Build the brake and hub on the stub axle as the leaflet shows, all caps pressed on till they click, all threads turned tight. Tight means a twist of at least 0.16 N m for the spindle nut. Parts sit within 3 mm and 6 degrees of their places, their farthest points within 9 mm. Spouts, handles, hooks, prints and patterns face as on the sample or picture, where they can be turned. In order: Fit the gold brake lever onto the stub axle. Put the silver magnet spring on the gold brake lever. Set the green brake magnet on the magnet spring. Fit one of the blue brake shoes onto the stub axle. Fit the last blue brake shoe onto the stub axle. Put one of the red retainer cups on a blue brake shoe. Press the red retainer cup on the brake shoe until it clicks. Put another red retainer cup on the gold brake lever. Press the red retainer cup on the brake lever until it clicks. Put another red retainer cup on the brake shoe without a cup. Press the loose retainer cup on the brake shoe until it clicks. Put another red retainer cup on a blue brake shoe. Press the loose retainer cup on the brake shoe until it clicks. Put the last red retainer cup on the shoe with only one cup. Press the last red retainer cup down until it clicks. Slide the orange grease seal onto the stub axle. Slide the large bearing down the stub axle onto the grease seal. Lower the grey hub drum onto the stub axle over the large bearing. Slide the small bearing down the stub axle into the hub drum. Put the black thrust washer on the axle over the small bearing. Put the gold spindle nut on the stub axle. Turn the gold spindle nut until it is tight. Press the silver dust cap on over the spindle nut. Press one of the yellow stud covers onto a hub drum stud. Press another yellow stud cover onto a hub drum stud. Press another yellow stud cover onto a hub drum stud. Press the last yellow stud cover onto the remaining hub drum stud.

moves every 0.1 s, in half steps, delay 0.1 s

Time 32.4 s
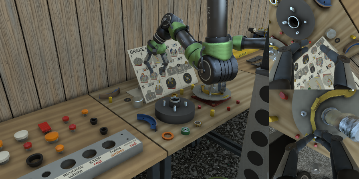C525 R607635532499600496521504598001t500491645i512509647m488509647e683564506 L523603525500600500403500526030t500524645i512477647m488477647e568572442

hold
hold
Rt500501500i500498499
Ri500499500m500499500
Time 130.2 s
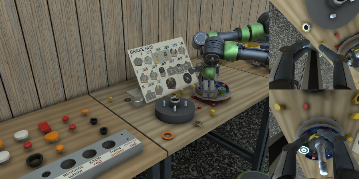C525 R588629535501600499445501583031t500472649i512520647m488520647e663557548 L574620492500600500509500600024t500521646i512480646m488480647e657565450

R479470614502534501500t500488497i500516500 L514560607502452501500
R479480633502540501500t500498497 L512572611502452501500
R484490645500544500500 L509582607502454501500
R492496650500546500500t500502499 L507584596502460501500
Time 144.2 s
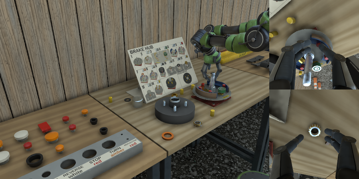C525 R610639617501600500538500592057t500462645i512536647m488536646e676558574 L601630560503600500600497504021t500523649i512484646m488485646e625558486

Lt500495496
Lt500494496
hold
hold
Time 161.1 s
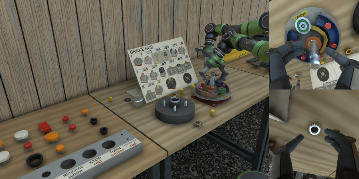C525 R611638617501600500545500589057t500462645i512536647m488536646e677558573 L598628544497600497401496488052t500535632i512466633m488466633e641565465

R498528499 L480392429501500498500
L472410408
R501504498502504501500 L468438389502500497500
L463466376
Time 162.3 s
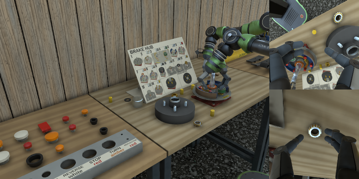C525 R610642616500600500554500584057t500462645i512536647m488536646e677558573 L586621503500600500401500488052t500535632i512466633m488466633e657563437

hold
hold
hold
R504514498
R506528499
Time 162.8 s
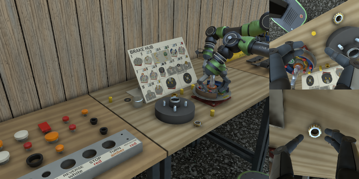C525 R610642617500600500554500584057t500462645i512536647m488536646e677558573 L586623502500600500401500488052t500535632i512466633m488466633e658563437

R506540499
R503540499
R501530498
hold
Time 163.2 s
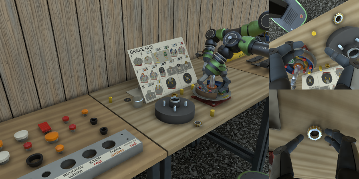C525 R611647617500600500554500584057t500462645i512536647m488536646e676557575 L586623502500600500401500488052t500535632i512466633m488466633e658563437

R501506498
Rt500504500i500496500m500496500
Rt500505500i500495500m500495500
Rt500505500i500495500m500495500
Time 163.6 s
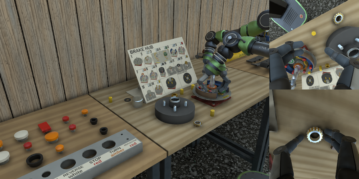C525 R611649616500600500554500584056t500463645i512536647m488536647e675557575 L586623502500600500401500487052t500535632i512466633m488466633e658563437

Rt500505500i500495500m500495500
Rt500505500i500495500m500495500
Rt500505500i500495500m500495500
Rt500505500i500495500m500495500
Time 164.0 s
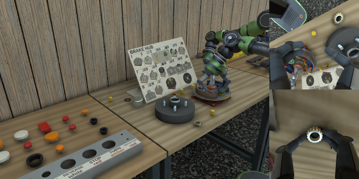C525 R611650616500600500554500584043t500469646i512529647m488530647e675557575 L586623502500600500401500487052t500535632i512466633m488466633e658563437

Rt500502500i500495500m500495500
Rt500505499i500496499m500496499
Rt500516495i500489497m500489497
Rt500525490i500482494m500482494
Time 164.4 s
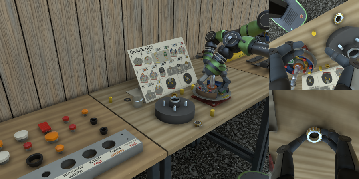C525 R611649616500600500554500584037t500472645i512526647m488526647e675557575 L586623502500600500401500487052t500535632i512466633m488466633e658563437

Rt500527489i500480493m500480493
Ri500478493m500479493
hold
Ri500478492
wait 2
R501482498
R501464491500498500500
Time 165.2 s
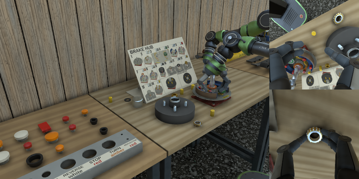C525 R611649616500600500554499584035t500474644i512526647m488526646e675557575 L586623502500600500401500487052t500535632i512466633m488466633e658563437

R495440466499494502500
R489424437500488500500
R486414409502482501500
R481410390502478501500
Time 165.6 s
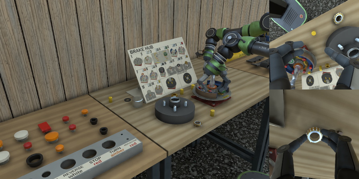C525 R610641611500600500551500586035t500474644i512526647m488526646e680560568 L586623502500600500401500487052t500535632i512466633m488466633e658563437

R480412380502474501500 L501500498
R477416373500474500500
R478420371500472500500
R477422369500472500500
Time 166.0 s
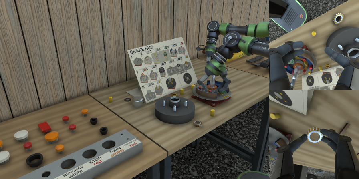C525 R606627593500600502539499592035t500474644i512526647m488526646e685563559 L586623502500600500401500487052t500535632i512466633m488466633e658563437

R478424367502472501500
R478428364502472501500
R476432363502472501500
R475438360500472500500
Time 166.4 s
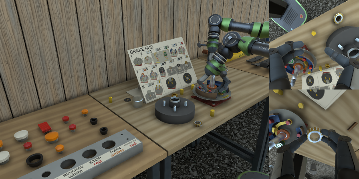C525 R603617575499600503526498596035t500474644i512526647m488526646e687564555 L586623502500600500401500487052t500535632i512466633m488466633e658563437

R475450360500472500500
R477464366500472500500
R482488392499478502500
R488508424499484502500
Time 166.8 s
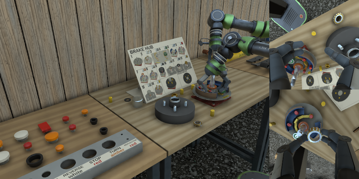C525 R599609554499600504512497599035t500474644i512526647m488526646e686564551 L586623502500600500401500487052t500535632i512466633m488466633e658563437

R496514457
hold
R501504494
hold
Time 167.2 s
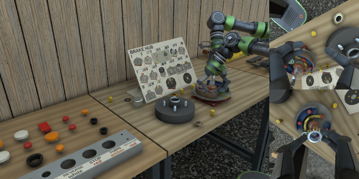C525 R598610544498600503505497600035t500474644i512526647m488526646e685564549 L586623502500600500401500488052t500535632i512466633m488466633e658563437

hold
hold
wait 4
Rt500524491m500478492
hold
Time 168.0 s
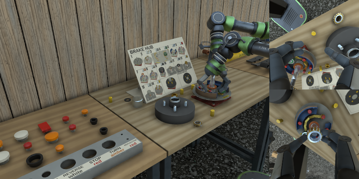C525 R598611544498600503505497600035t500474644i512526647m488526646e685564549 L586623502500600500401500487052t500535632i512466633m488466633e658563437

hold
R504500500
R506502501
R506512501
R504522500
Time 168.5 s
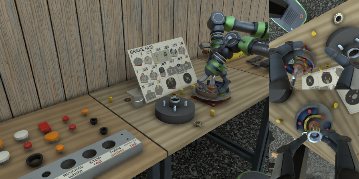C525 R598611544498600503505497600035t500474644i512526647m488526646e685564549 L586623502500600500401500487052t500535632i512466633m488466633e658563437

R504534500
R503544499
R503550499
R503554499
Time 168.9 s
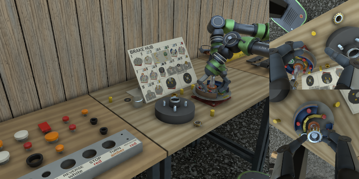C525 R598617544498600503505497600035t500474644i512526647m488526646e686564549 L586623502500600500401500487052t500535632i512466633m488466633e658563437

R503554499
R503554499
R503554499
R503552499
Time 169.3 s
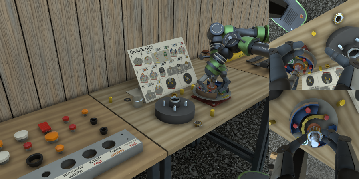C525 R598626544498600503505497600035t500474644i512526647m488526646e686564549 L586623502500600500401500487052t500535632i512466633m488466633e658563437

R501548498
R503540499
R503522499
R503504499
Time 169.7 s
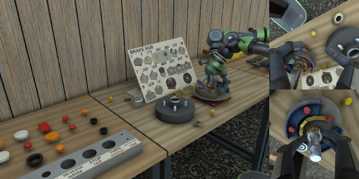C525 R598632544498600503505497600035t500474644i512526646m488526646e685564549 L586623502500600500401500487052t500535632i512466633m488466633e658563437

R503498499
hold
hold
hold
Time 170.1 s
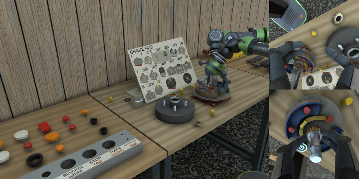C525 R598632544498600503505497600035t500474644i512526647m488526646e685564549 L586623502500600500401500488052t500535632i512466633m488466633e658563437

hold
R503500499t500513497i500488497m500489497
Rt500499500i500499500m500499500
Rt500499500i500501500m500501500
Rt500498500i500503500m500502500
Rt500497500i500504500m500504500
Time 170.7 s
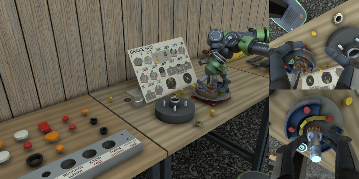C525 R598632544498600503505497600039t500472645i512527647m488528646e685564549 L586623502500600500401500487052t500535632i512466633m488466633e658563437

Rt500495500i500506500m500505500
Rt500495500
Rt500497500
Rt500499501i500501500
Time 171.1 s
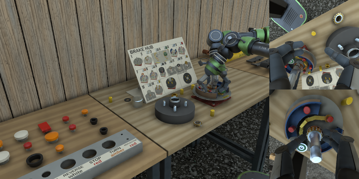C525 R598632544498600503505497600049t500466645i512533647m488533646e685564549 L586623502500600500401500487052t500535632i512466633m488466633e658563437

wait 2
Lt500502502i500498502m500498502
Lt500511508i500489508m500489508
Lt500525513i500475513m500475513
Lt500533511i500469511m500469511
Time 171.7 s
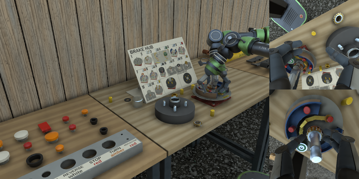C525 R598632544498600503505497600050t500466646i512533647m488533646e685564549 L586623502500600500401500487067t500542638i512459639m488459639e658563437

Lt500527505i500474505m500474505
Lt500515500i500485500m500485500
hold
hold
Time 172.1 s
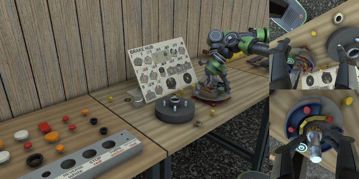C525 R598632544498600503505497600050t500466646i512533647m488533646e685564549 L586623502500600500401500487126t500574646i512427647m488427647e658563437

Lm500499500
R502490501 L500496500500494500500t500492500i500508500m500508500
R502472501500498500500 L497490498500486500500t500488500i500512500m500512500
R496450500501484503500t500495500i500505500m500505501 L489484495503466499500t500489500i500511500m500511500
R486430496502462508500 L478482494506440499500t500490499i500511499m500511499
R474424493506436518500m500504500 L469484490507414497500t500490500i500511500m500511500
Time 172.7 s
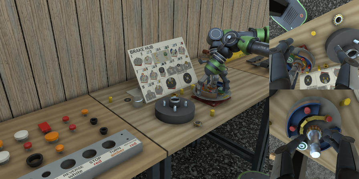C525 R598628544497600503501497600054t500464646i512535647m488535647e685564549 L585622502500600501402500478106t500562646i512439647m488439647e656564439

R465432492510414530500 L461488488508394495500t500489500i500511500m500511500
R460444489516400538500 L457490485510384495500t500489500i500512500m500512500
R461458488523396547500 L457494485515378495500t500489500i500512500m500512500
R463466484527394547500 L457496485520378498500t500489500i500511500m500511500
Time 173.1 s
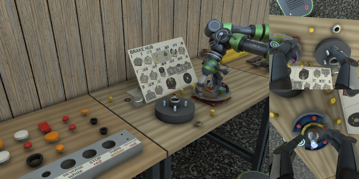C525 R593619543483598504465490593059t500461646i512538647m488537647e682563549 L580620500501600506423504436082t500551646i512451647m488451647e652565445

R464472482535394543500 L458498484527380502500t500496500i500503500m500503500
R463476480542392535500 L461498483534382507500t500486498i500511499m500511499
R461480479548394532500 L461500483540384508500t500498500i500502500m500502500
R461484476554394524500 L461502483544386506500t500485497i500512498m500512498
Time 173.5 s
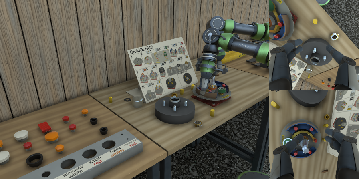C525 R585613541456590502423461551059t500461646i512538647m488538647e682563547 L572620498491598520485518403056t500537645i512464646m488464646e648566451

R461486476558394517500 L461504483547388501500t500503500i500497500m500498500
R462488474561394504500 L460504485549388493500
R463490473561394496500 L458504484551388486500i500494501m500494501
R465492469562396487500 L458504484551390478500
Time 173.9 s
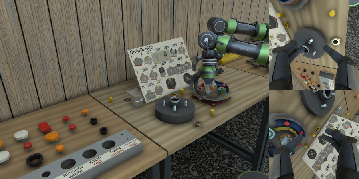C525 R579612538447585501415447497059t500461646i512538647m488538647e680563545 L566620496476592532534539414054t500536645i512464646m488465646e649566451

R466494467561396481500 L456506484550390468500
R467496466558396475500 L456506484548392459500
R469498467555394468500 L455506486547394454500
R470500465551394466500 L455506486546396448500
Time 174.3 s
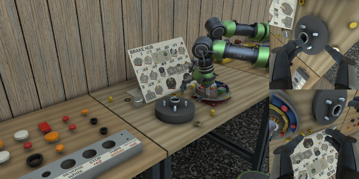C525 R574611533454589500431464437059t500461646i512538647m488538647e672560540 L559621494467586539579547462059t500539645i512462647m488462647e646566454

R473502464549392467500 L455506486545396446500
R476504462546390474500 L457508485540396438500
R480508460543386484500 L456508487535398432500
R484512457540384492500 L456508487526400424500
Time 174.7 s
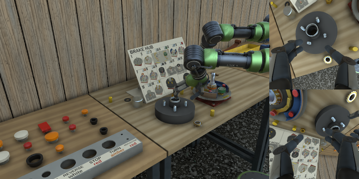C525 R568612526470595503483498401059t500461646i512538647m488538647e665556534 L550623492470586542594519529059t500539645i512462647m488462647e636565455

R485516456539384498500 L455510489518402417500
R486518454538384502500 L457512490510404412500
R486522454539384505500 L457514490506404410500
R488528450541384506500 L460516489503410419500
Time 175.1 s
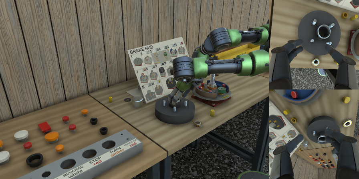C525 R565614519469595504544518412059t500461646i512538647m488538647e671559534 L543625489487591539565478573059t500539645i512462647m488462647e623563454

R491536450542386505500 L466518491502418436500
R494548449542392505500 L476522493501436453500
R497562451537400504500 L487528494501458472500
R500570462530422504500 L495526497
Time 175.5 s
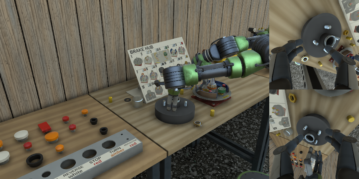C525 R563620511465593506584534458059t500461646i512538647m488538647e677561535 L538629488504592539519461590059t500539645i512462647m488462647e616562453

R501570475518448504500
R503556488
R503534495
hold
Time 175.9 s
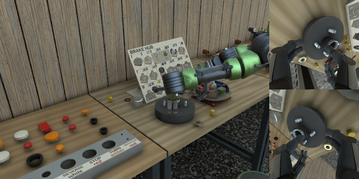C525 R563630507461592505591539488059t500461646i512538647m488538647e676561535 L538632488505592539512460591059t500539645i512462647m488462647e616561453

hold
hold
hold
L503498502
hold
